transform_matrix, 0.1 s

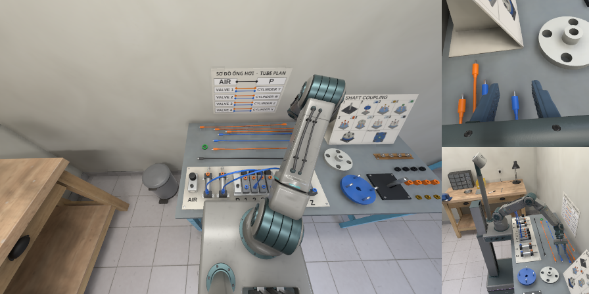R 583 -396 98, -2 -71 -71, -100 3 1, 44. Base. Head 0 54. Camera -3 149 759, 58 0 -81, 0 -100 0
matrix: -0.012 -1.000 -0.025 0.583 -0.705 0.026 -0.709 -0.396 0.709 0.009 -0.705 0.098; gripper: 0.044
base: 0.000 0.000 0.000
head: 0.000 0.949

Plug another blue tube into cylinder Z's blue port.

matrix: -0.007 -1.000 -0.019 0.584 -0.699 0.018 -0.714 -0.396 0.715 0.008 -0.699 0.064
